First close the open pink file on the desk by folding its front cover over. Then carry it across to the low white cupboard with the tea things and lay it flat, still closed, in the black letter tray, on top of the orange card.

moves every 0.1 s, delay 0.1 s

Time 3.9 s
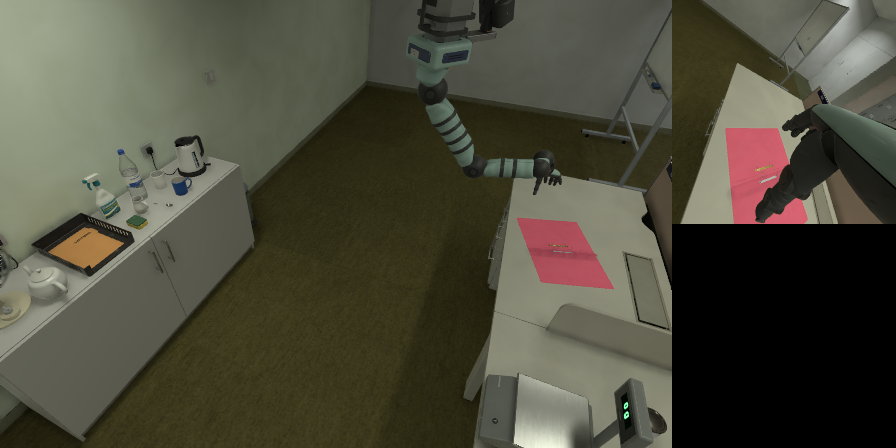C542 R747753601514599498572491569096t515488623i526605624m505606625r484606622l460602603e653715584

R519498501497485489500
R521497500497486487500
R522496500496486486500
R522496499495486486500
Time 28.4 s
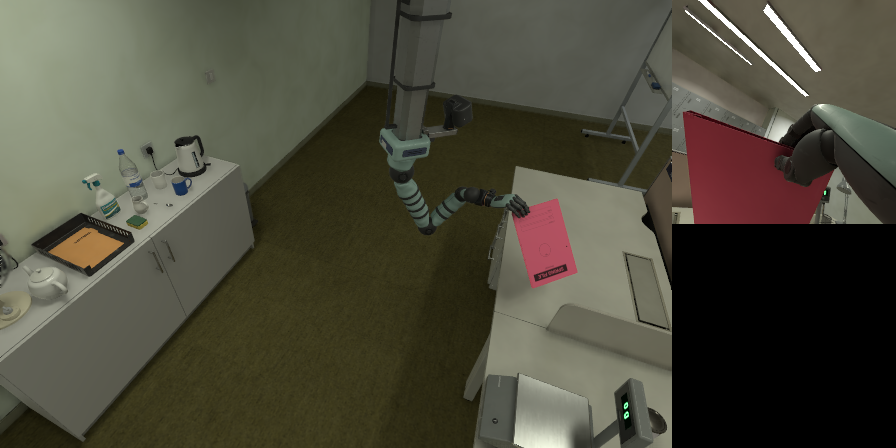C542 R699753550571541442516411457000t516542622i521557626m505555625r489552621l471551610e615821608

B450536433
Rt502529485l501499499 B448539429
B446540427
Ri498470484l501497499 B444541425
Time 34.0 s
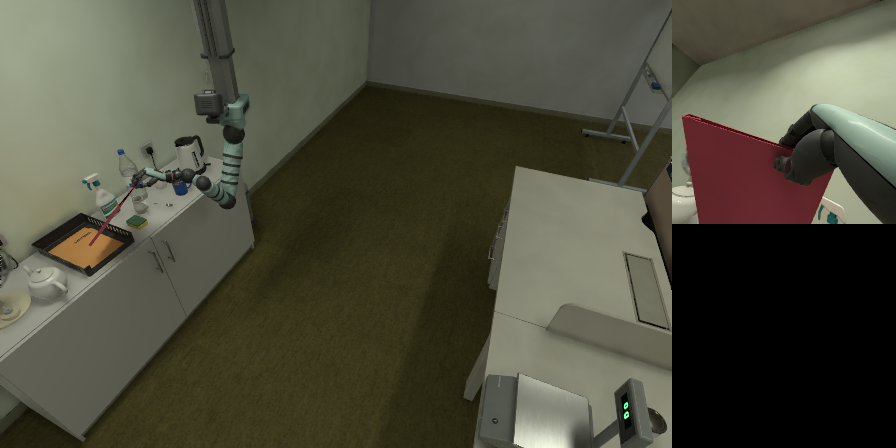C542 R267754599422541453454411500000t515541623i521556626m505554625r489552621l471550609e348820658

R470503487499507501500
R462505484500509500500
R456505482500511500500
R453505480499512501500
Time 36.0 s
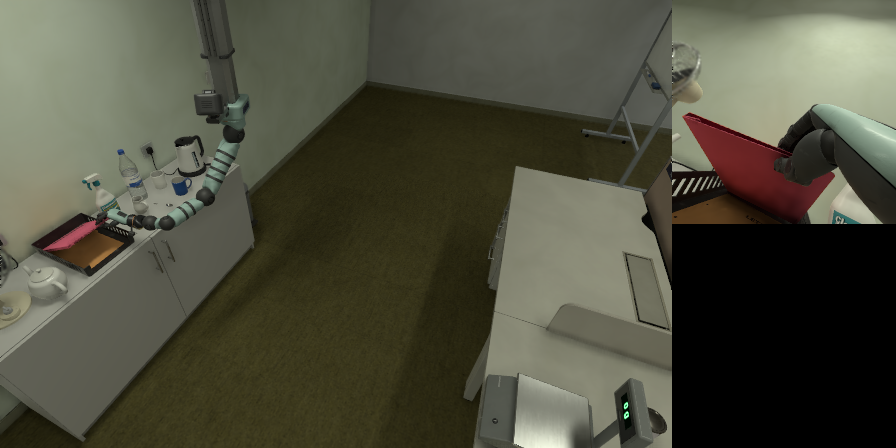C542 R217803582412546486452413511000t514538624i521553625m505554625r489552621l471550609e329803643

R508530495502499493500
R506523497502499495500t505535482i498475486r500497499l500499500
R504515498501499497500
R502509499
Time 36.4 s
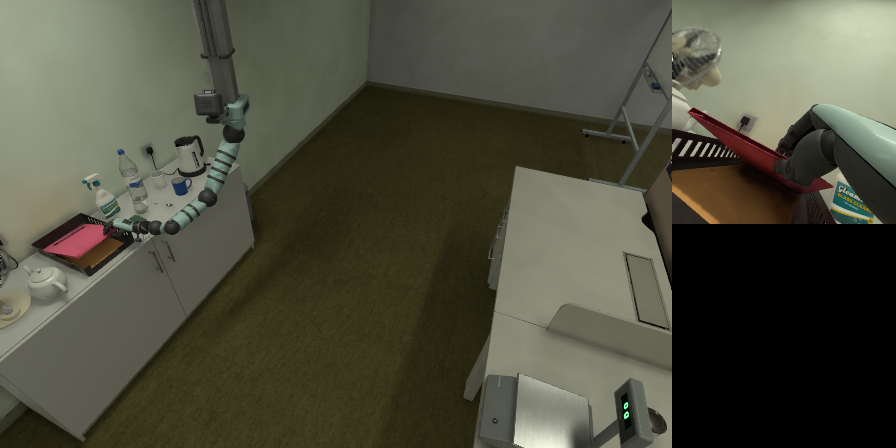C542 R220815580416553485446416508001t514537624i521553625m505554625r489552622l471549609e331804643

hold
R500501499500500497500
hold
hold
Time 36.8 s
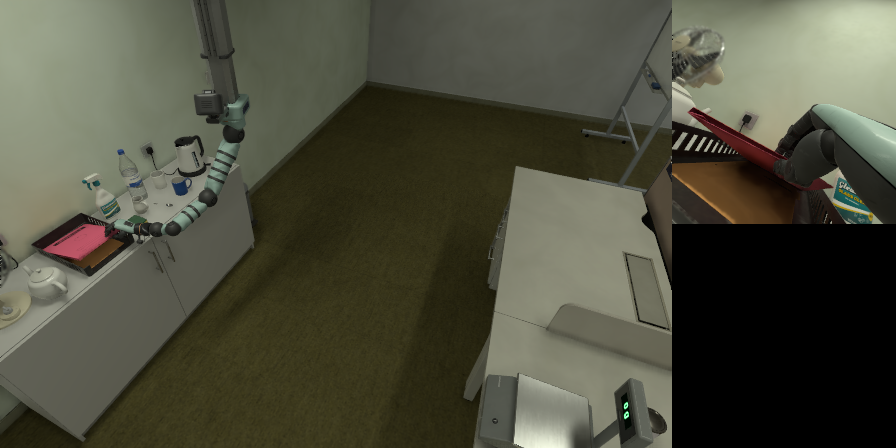C542 R221816580416553486446416508002t514537624i521553625m505554625r489552622l472549609e331804643

R498503500505497492500t504527488i498481490m500494498r500497499l500501500
R496505500510495486500t501510497i499493497m500498499r500499500l500501500
R495506501510496484500t500501500i500501500m500499500r500501500
R495506500508497484500t500501500m500500499
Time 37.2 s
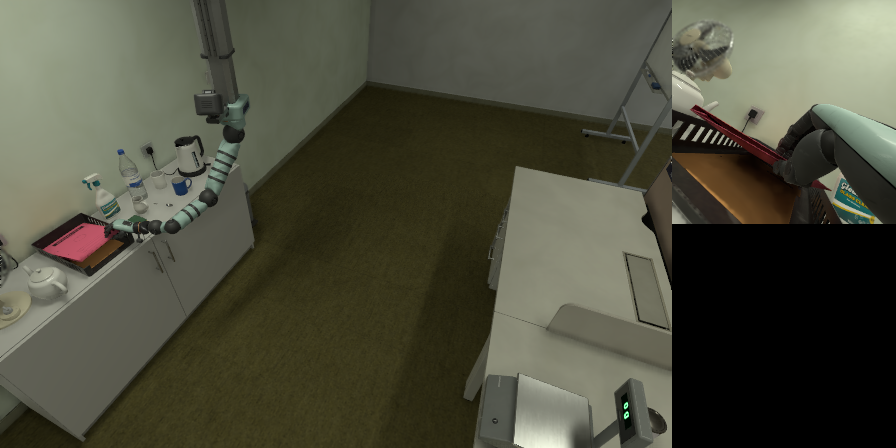C542 R220818580423563488437423498006t514534624i521554625m505556626r489553622l471549609e330805645

R497505499506497485500t500502499r500501500l500501500
R498506499505498486500i500499499m500500499
R498508499503499486500t499504498i500501499m500501499r500503500l499503500
R497509498502500487500t500502498i501506499m500505499r499509500l498507500
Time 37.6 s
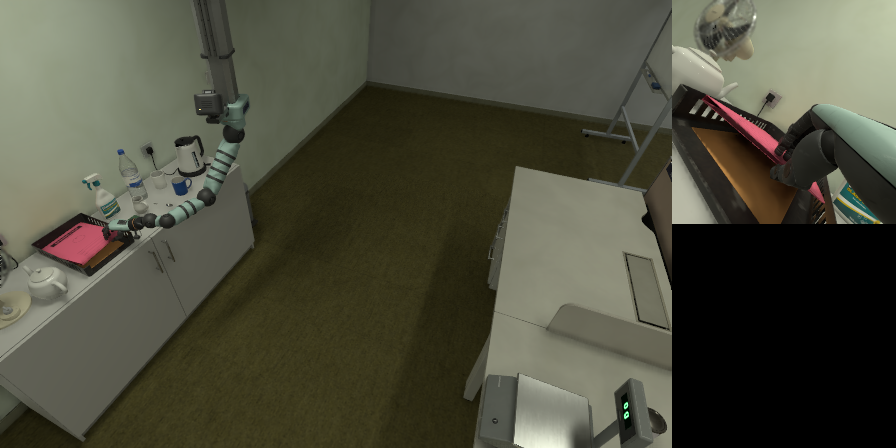C542 R220821580438578492422438490016t514527625i521557625m505559625r489554622l471550609e327802643

R498509498501500488500t500500498i501511499m500509499r499513500l497516501
R498508497501500488500t500496498i501515499m500513499r499510500
R498508498501500488500t500491499i501515500m500516500r499513500l497515500
R498508498501500489500t501486499i501511501r499511500l498511500
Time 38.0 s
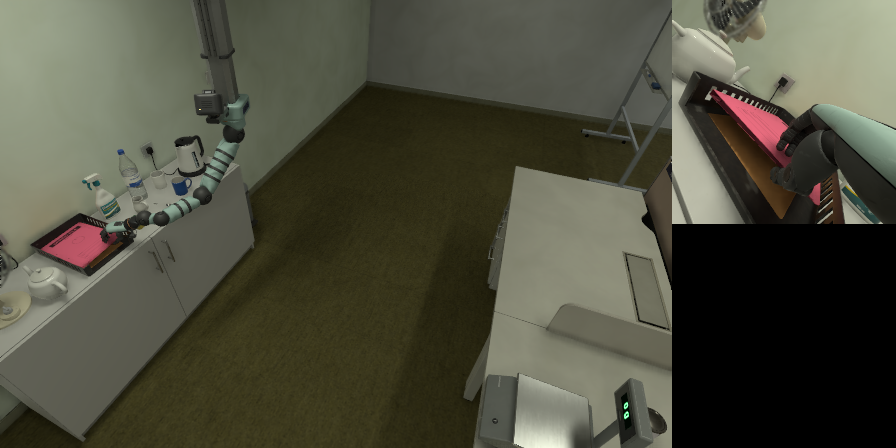C542 R219826579454588494412453489031t514525623i523571624m505570624r488566622l468565610e323797640

R499508498501500489500t501484499i501508501m500509501r499512500l497513500
R499507498501500490500t501486500i500506501r499510500l498511500
R499506498501500491500t500496501
R499506498501500491500t500502501
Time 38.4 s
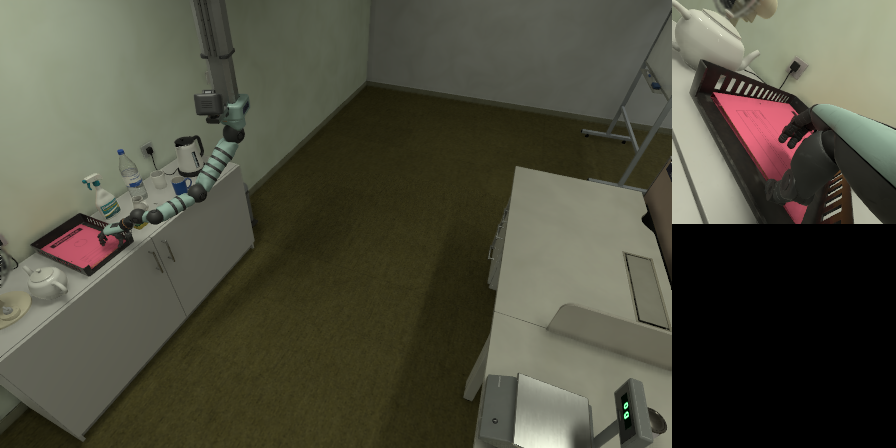C542 R219829578468595496406468488060t515507623i524582625m505582625r486581622l465581610e318791638

R499505498501500491500
R499503497501500491500t500503501
R499502497501500491500
R500502498501500492500
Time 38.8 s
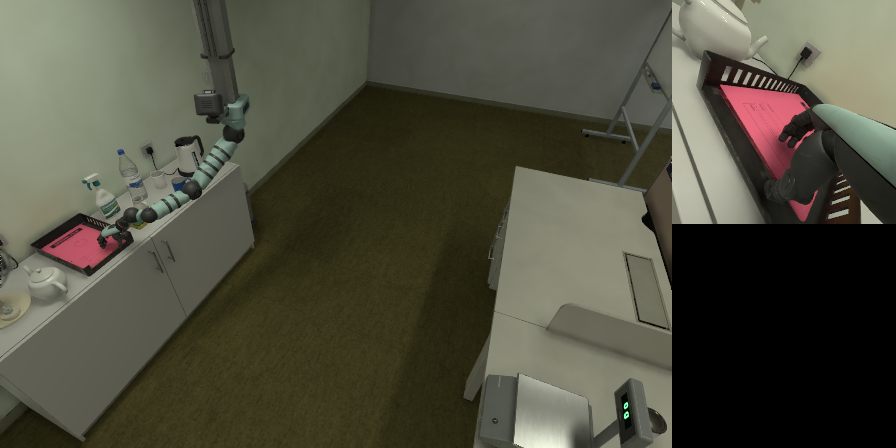C542 R219832577481598497403481488057t515511624i524582625m505582625r486583622l465582610e314783635

R500501499501500495500
hold
hold
hold
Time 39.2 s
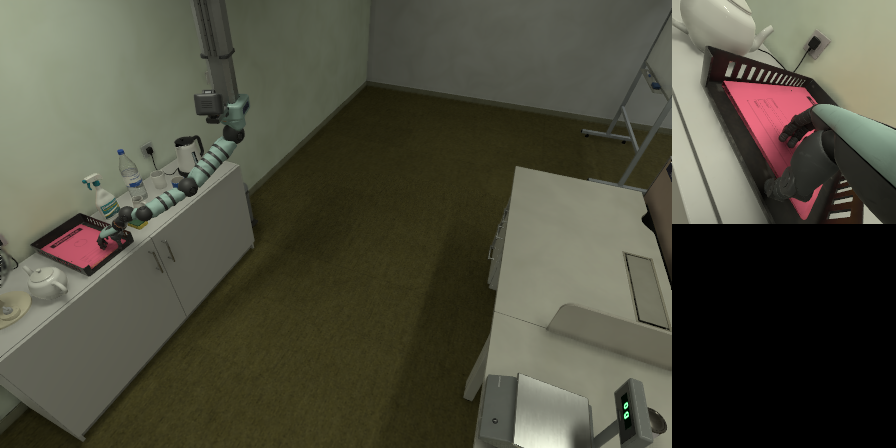C542 R220832577487599498402487487056t515511625i524582625m505582625r486583622l465582610e312780635

R500493500500499501500
R501484500500498502500
R501474500499497504500
R502467501499495505500
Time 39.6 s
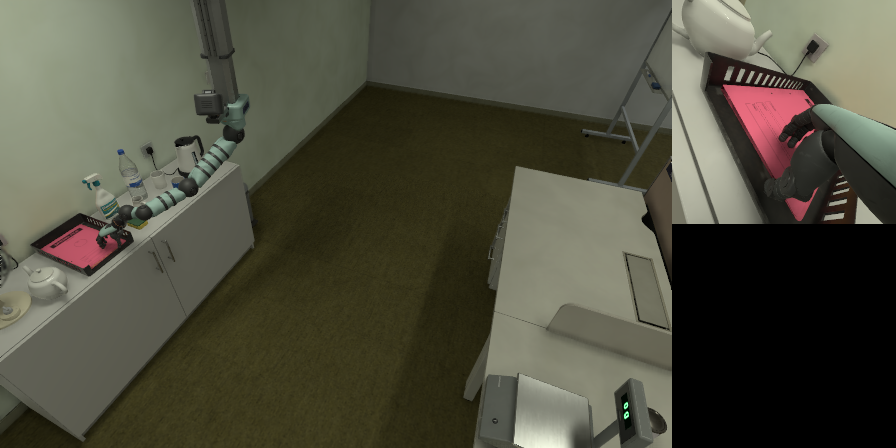C542 R220827577485599498402485485056t515511625i524582625m505582625r486583622l465582610e313782635

R508462503499494507500
R514460505498493509500
R522465507497491512500
R525470510497491513500
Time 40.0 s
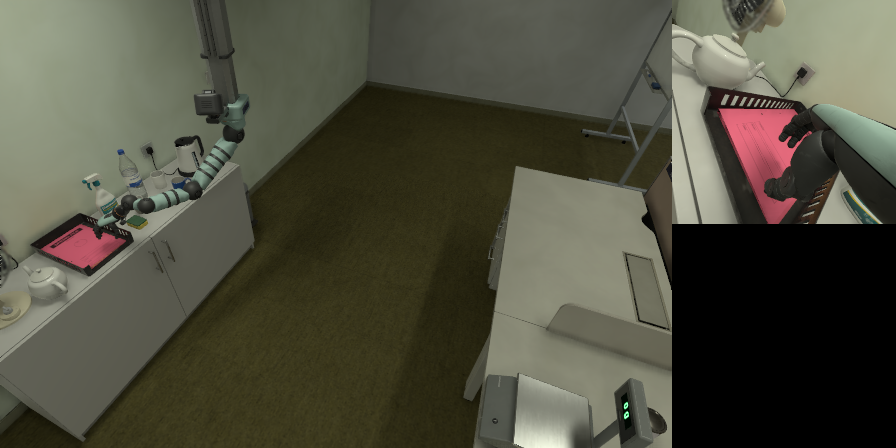C542 R224810578473596492407472477056t515511625i524582625m505582625r486583622l465582610e319792639

R525475511497492512500
R520478508497493510500
R514485506498495507500
R509490504499496505500
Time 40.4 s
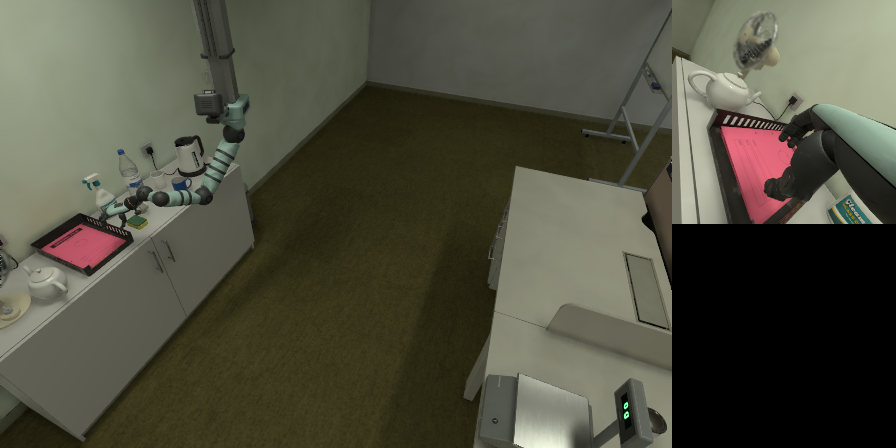C542 R233799582459590484416456468056t515511625i524582625m505582625r486583622l465582610e326803645

R505494502
hold
hold
hold
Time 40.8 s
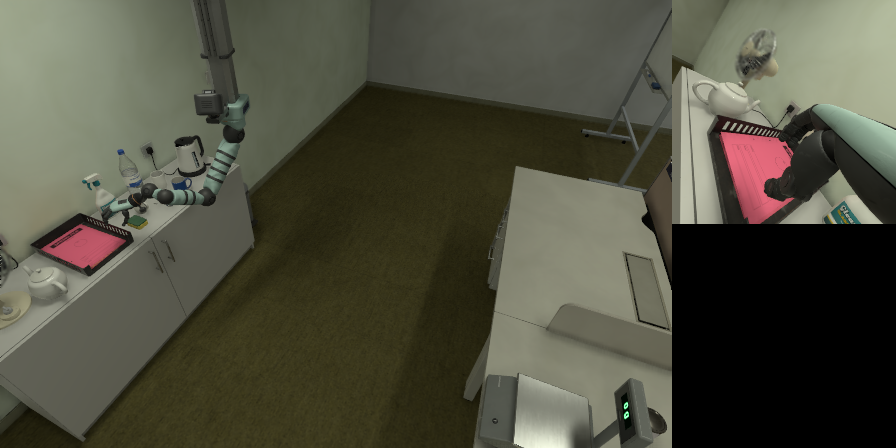C542 R235797583457588482419453466056t515511625i524582625m505582625r486583622l465582610e327804646

hold
hold
hold
hold
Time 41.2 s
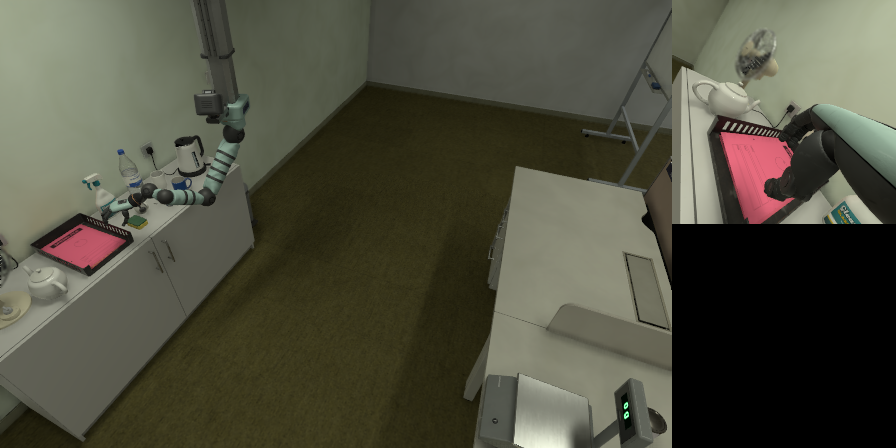C542 R235797583457588482418453466056t515511625i524582625m505582625r486583622l465582610e327804646

hold
hold
hold
hold
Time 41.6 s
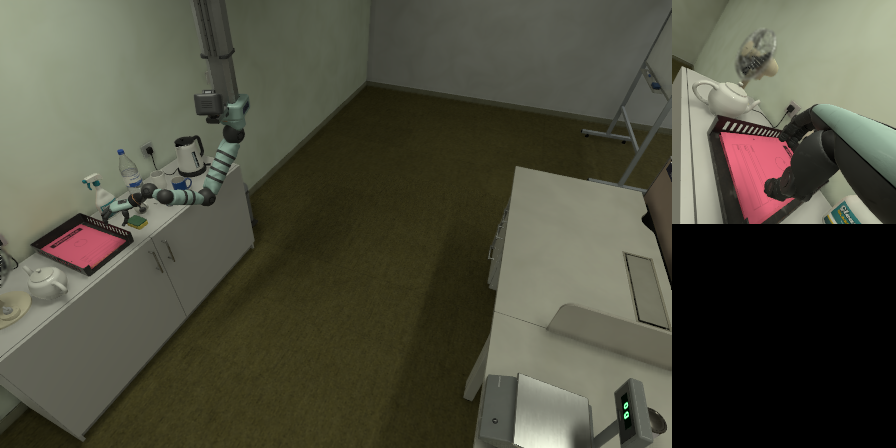C542 R235797583457588482418453466056t515511625i524582625m505582625r486583622l465582610e327804646

done
